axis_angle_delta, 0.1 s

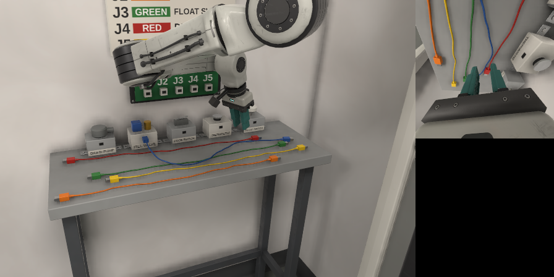R 765 -169 938, 12 -27 -95, 92 40 0, 28. Base. Camera -176 353 1371, 84 -36 -42, -38 -92 2

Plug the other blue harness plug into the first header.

position: -0.4 -4.5 -0.2; rotation: -0.11 -0.03 -0.99 9.1
base: 0.0 0.0 0.0
